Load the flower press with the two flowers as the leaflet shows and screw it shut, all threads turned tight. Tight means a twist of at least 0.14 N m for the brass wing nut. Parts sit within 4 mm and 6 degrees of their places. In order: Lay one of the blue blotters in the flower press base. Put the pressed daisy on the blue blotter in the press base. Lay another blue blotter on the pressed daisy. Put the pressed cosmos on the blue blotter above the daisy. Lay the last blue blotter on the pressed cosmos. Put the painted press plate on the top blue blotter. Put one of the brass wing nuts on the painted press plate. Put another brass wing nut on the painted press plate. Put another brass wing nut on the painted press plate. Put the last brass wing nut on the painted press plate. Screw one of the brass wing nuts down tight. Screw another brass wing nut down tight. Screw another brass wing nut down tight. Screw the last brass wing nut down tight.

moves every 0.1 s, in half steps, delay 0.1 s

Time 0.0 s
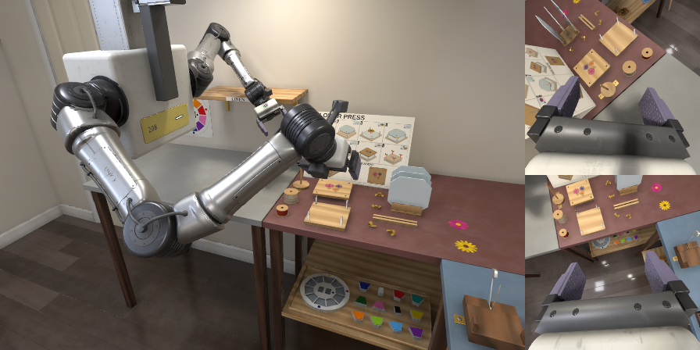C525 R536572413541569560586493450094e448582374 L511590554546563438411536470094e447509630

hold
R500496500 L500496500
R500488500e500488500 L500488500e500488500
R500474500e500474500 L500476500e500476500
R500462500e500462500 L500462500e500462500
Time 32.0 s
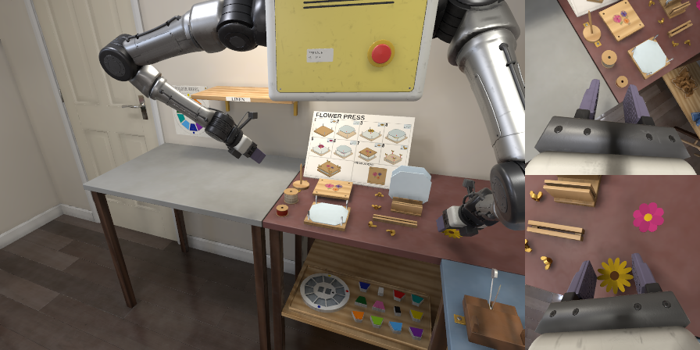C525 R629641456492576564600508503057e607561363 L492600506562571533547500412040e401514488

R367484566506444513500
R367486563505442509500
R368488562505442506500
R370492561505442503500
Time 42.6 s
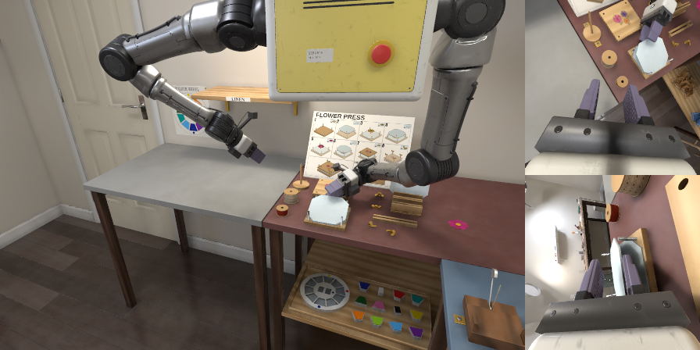C525 R553641505412537470520585548032e609587447 L492600506562571533547500412040e401514488

R510516523516500494500
R514506528
R510498523
hold
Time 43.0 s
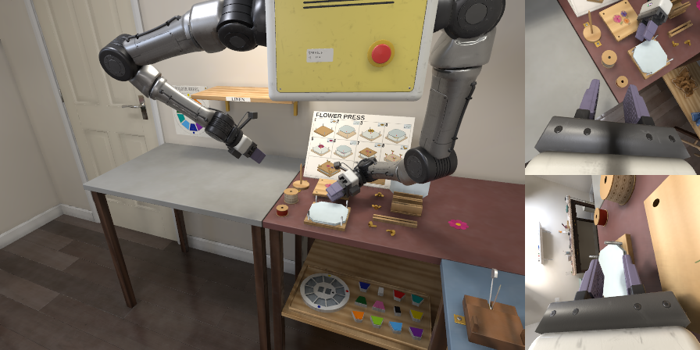C525 R555643510413541473522581554032e609586450 L492600506562571533547500412040e401514488

hold
hold
R505470506502502499500
R514440507500504497538
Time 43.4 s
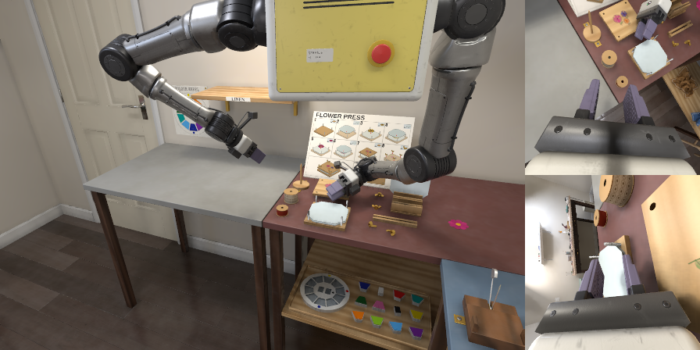C525 R555641510413542474522581554032e609586450 L491600506562571533547500412040e401514488

R540426494498516489500e536508434
R568430478499528480500e546506404
R596450458499538474500e559498385
R612470452499540472500e562488385
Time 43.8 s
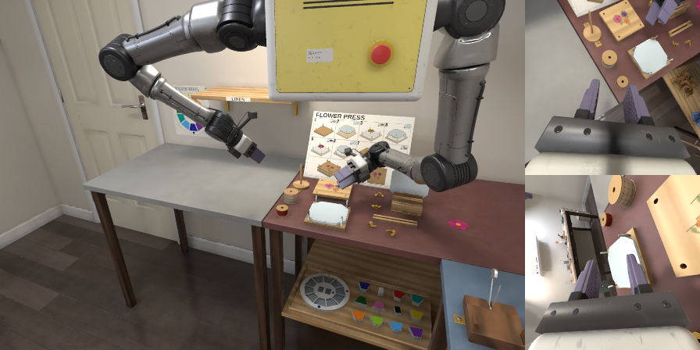C525 R567627507416552488541577549052e619587433 L491600506562571533547500412040e401514488

R621488450501540470500e559482388
R623496449502538469500e553476393
R621502447504536468500e545468397
R623506449508534467500e538464401
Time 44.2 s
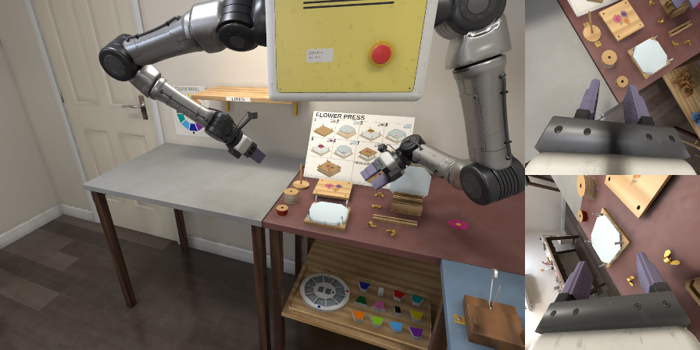C525 R592626497429570511568564535070e631582411 L491600506562571533547500412040e401514488

R623510449509534465500e531460404
R624514448511532464500e522460409
R623516449515530463500e513458414
R623518449518526463500e504460419
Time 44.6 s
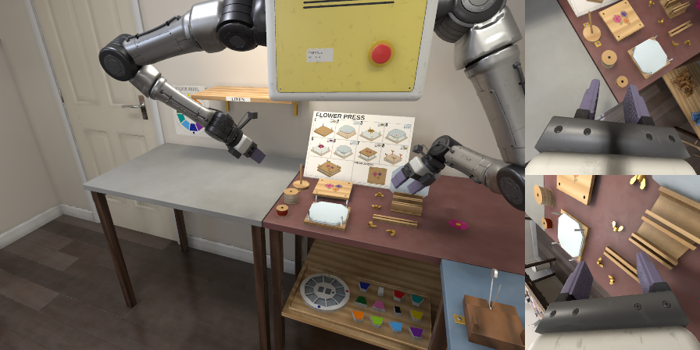C525 R618628487453583532588541522070e636574392 L491600506562571533547500412040e401514488

R623520449522522462500e497460426
R623524449527518464500e490462434
R617532451529514467500
R605536456531508468500
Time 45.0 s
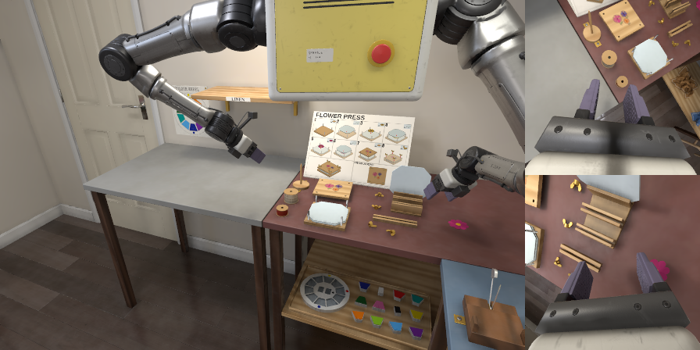C525 R643633477479583552598515514070e636566379 L491600506562571533547500412040e401514488

R580538467526504475500
R553536478520502483500
R526524490512500492500
R509510498505500496500
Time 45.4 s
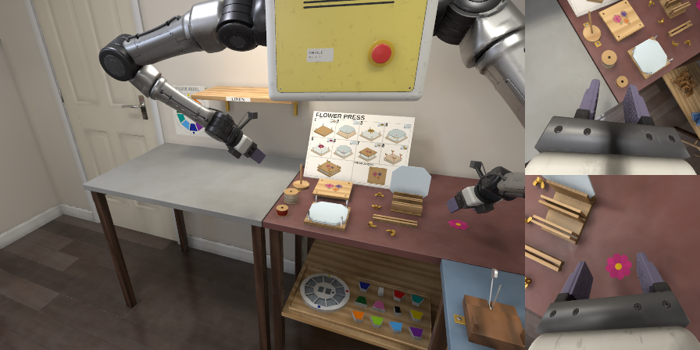C525 R655639473490576564599501514070e639563376 L491600506562571533547500412040e401514488

hold
hold
hold
hold
R498532510
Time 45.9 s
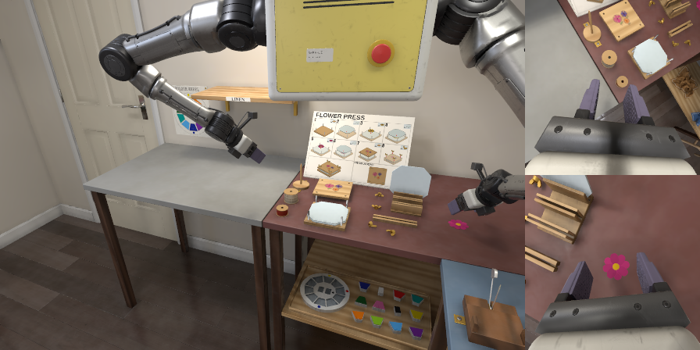C525 R655639473491576565599500514070e638563376 L491600506562571533547500412040e401514488

R496560520
R496564520
R498550510
R500530500
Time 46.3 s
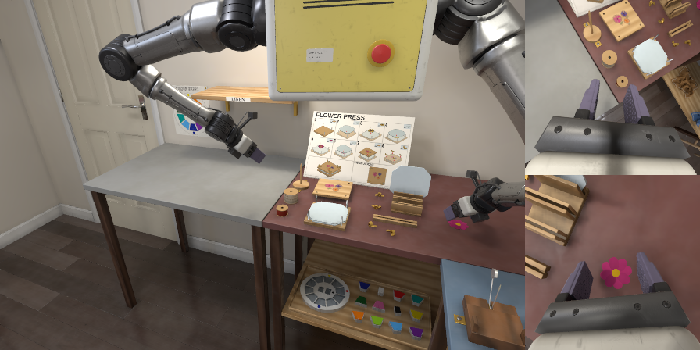C525 R655649476491576565599500514070e638568383 L491600506562571533547500412040e401514488

hold
hold
R502500499500500500497
hold
R500500500
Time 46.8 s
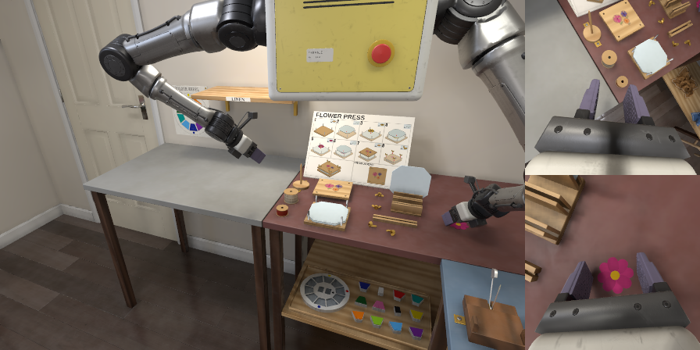C525 R655652476491576565599500514070e639568384 L491600506562571533547500412040e401514488

R500502500500500500497
hold
R500502500500500500497
hold
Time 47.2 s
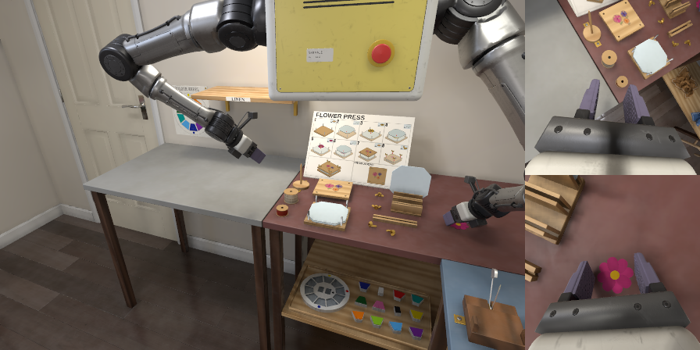C525 R655652476491576565599500514062e639568384 L491600506562571533547500412040e401514488

R500502500500500500497
hold
R498502501500500500497
hold
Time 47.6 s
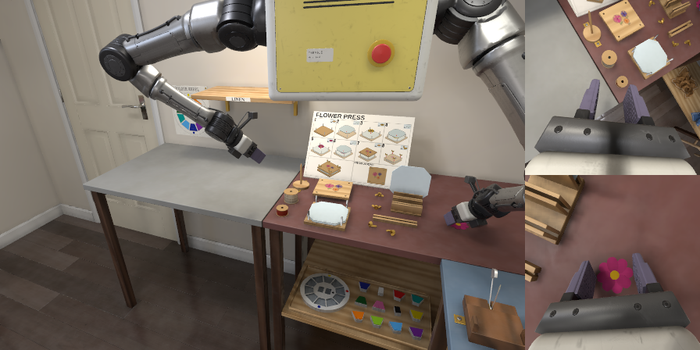C525 R655652476491576565599500514057e639568384 L492600506562571533547500412040e401514488

R498502501500500500497
hold
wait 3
R496476501500498500500
R483454502498492501500
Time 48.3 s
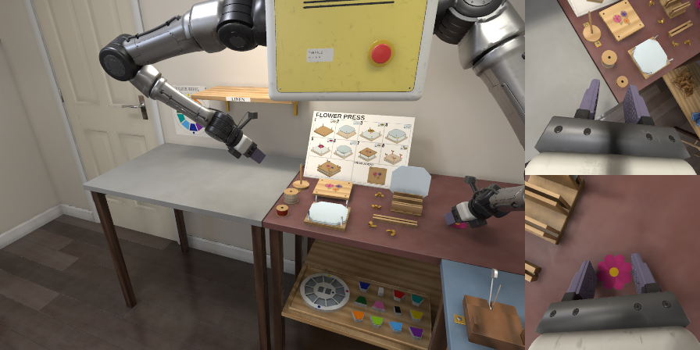C525 R654651476490576565599500514056e639568383 L491600506562571533547500412040e401514488

R448446508495476507500
R410454515494458511500
R382466520494446511500
R374476520494442511500
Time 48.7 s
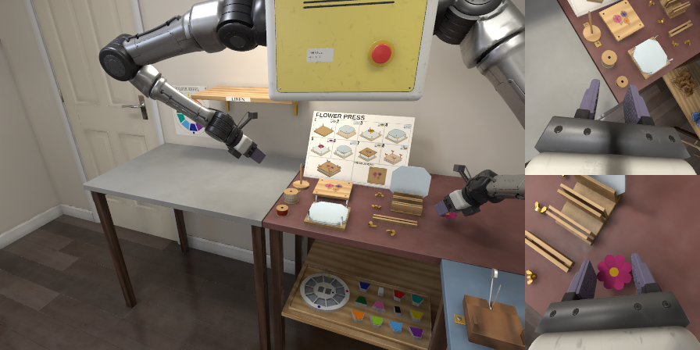C525 R639641478471577557592506538056e644564382 L492600506562571533547500412040e401514488

R370484521495440510500
R371486522499438508500e515522548
R371486520501438507500
R371488520501440507500
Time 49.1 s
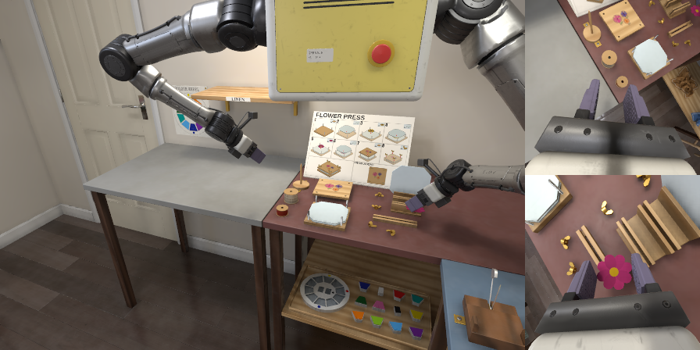C525 R613638481447576537568512573056e647568391 L491600506562571533547500412040e401514488

R371490520504440505500
R372490521507438505500
R374490520507438505500e472542577
R375492518507440502500
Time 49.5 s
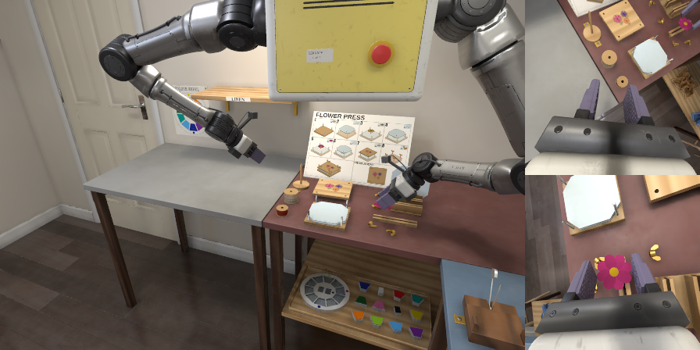C525 R587636485434573514531510594056e644575405 L492600506562571533547500412040e401514488

R375494518508440501500
R378496519509442498500
R382498520509442498500
R388500518509446498500e437528592
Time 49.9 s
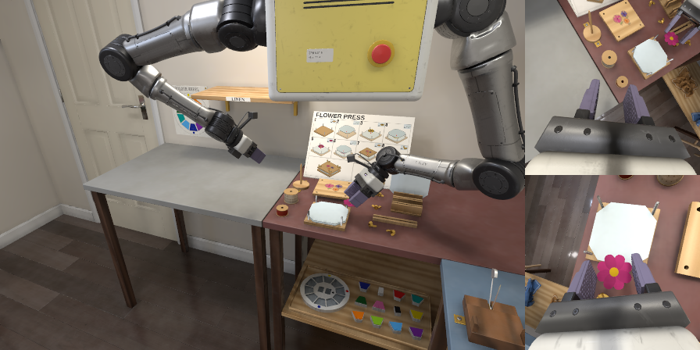C525 R561635488433574490490504599056e634583424 L492600506562571533547500412040e401514488

R411502514509456498500e444520573
R437502510506468498500e457512554
R470502505503482497500
hold
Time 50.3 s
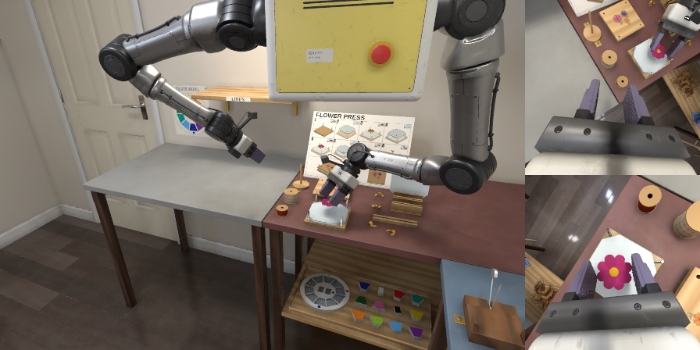C525 R547636490439576478466500594056e624586436 L491600506562571533547500412040e401514488

R499500498
hold
hold
hold
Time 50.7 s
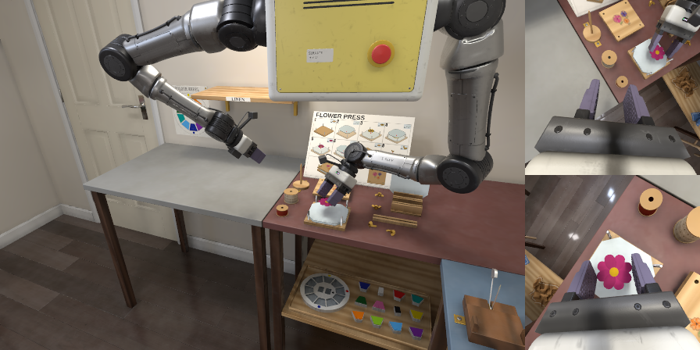C525 R547636490439576477466500594056e624586436 L491600506562571533547500412040e401514488

R504518502501512502500
R507534505501522502500
R507542502500524500500
R505536503500520500500
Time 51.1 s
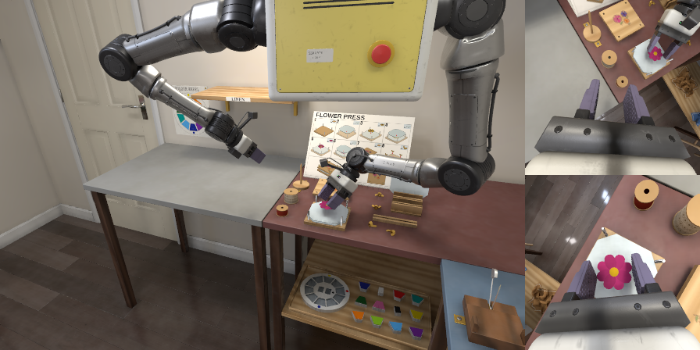C525 R548641490436575485477500597056e623586432 L492600506562571533547500412040e401514488

R503528503500512500500
R501520502500506500509
hold
R500504500
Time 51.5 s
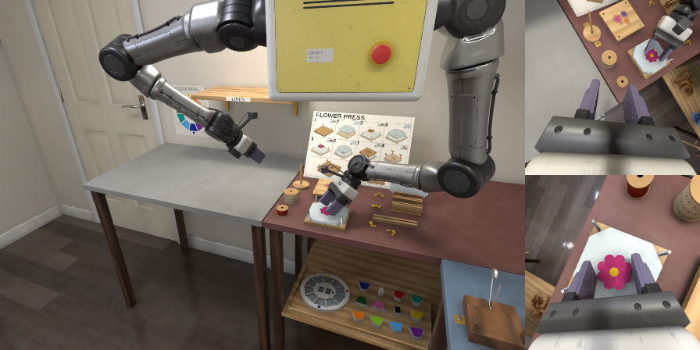C525 R548646490435575489483500598056e622587431 L491600506562571533547500412040e401514488

hold
hold
hold
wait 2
R504466502
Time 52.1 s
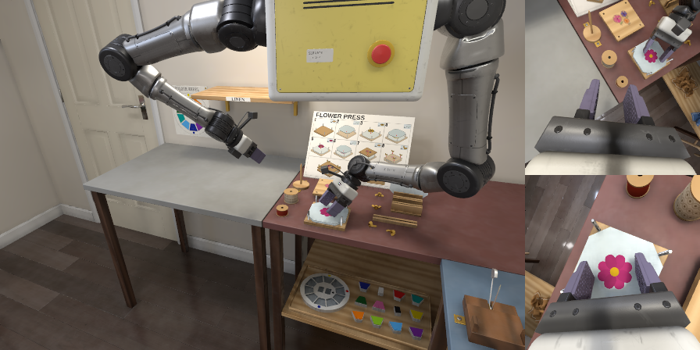C525 R549646490435575489482500598065e622587431 L491600506562571533547500412040e401514488

R512434505500502500500e521494490
R548420519500512500500e541488483
R586428531498520501500e558482481
R613438542498524504500e569476485
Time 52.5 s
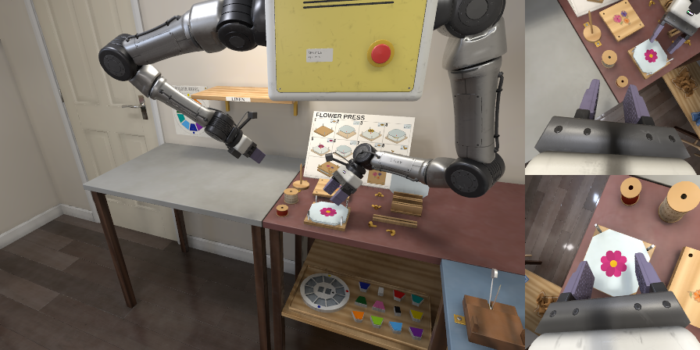C525 R557632494435575493490500599065e630584428 L491600506562571533547500412040e401514488

R623448547498526504463e570474486
R627456548498528504500e567472489
R628458550498528504500e564470492
R630460549498526504500e559468494
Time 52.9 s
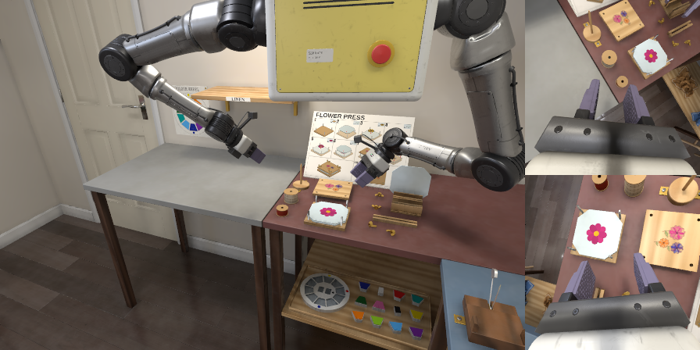C525 R582622504432573505509501600053e644579427 L491600506562571533547500412040e401514488

R628462550500526503500e554470498
R627464548500526503500e548470500
R627466548498526504500e546472505
R629468547498526504500e542472509
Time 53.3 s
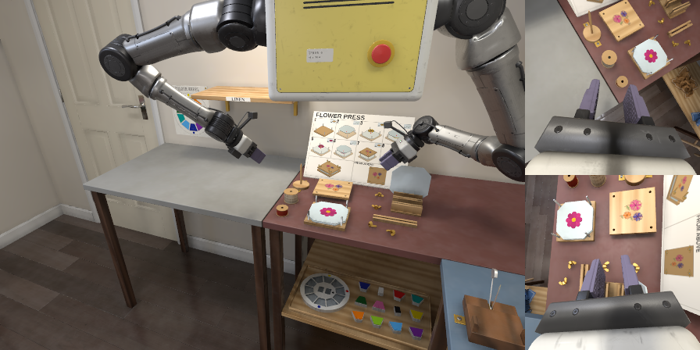C525 R609614515432572517527503596028e654572427 L491600506562571533547500412040e401514488

R622472545500526503500e535476512
R598480536500522503500
R569490527498514501500
R537496515500508500500
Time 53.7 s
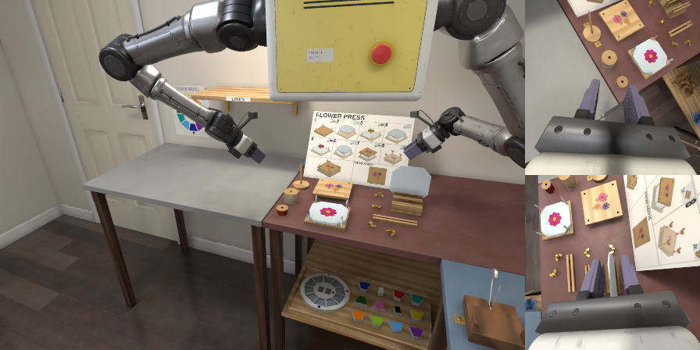C525 R629610523434570526541504591028e660568430 L492600506562571533547500412040e401514488

hold
hold
hold
R500500500
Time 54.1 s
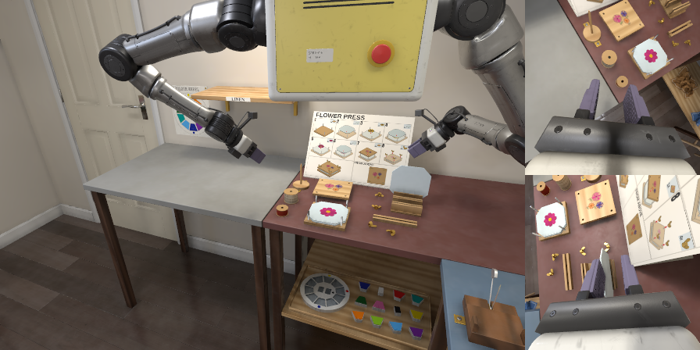C525 R631610524434570527542504591028e660568430 L491600506562571533547500412040e401514488

hold
R496508490
R486522472
R481536463
R484542469498500501500
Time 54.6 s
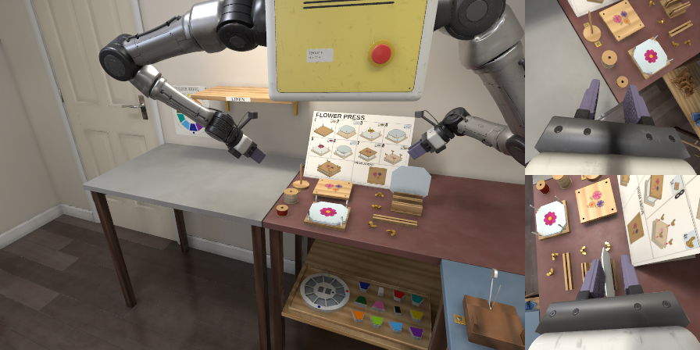C525 R629612520434570527542504591028e660569426 L492600506562571533547500412040e401514488

R491540484
R495538491
R497530497
hold
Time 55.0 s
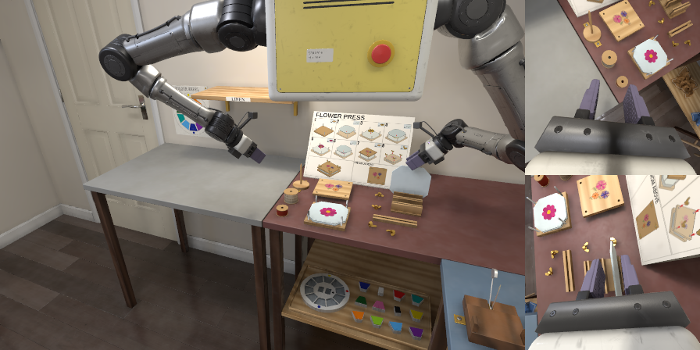C525 R628621517434570527542505591028e657570425 L491600506562571533547500412040e401514488

hold
hold
R500500500499500498472
hold
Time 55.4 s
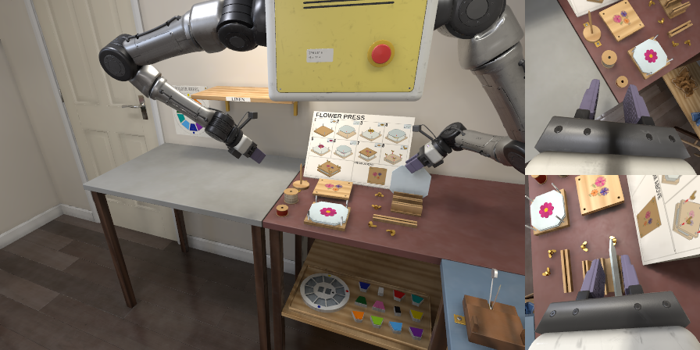C525 R627622517434570527542505591028e657571425 L491600506562571533547500412040e401514488

R500500500500500500500
hold
hold
hold
